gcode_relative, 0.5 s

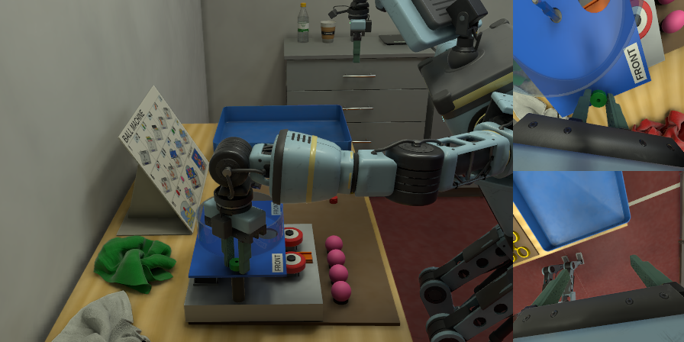R 380 -486 291, 0 0 -100, 0 -100 0, 110. L 600 536 137, 0 0 -100, -86 52 0, 27. Base. Camera 413 1374 728, 15 -89 -42, -99 -16 -3

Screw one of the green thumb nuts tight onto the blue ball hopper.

T2 G91 G1 X0.2 Y0.5 Z0.8 A0.0 B0.2 C-59.4 S17.6
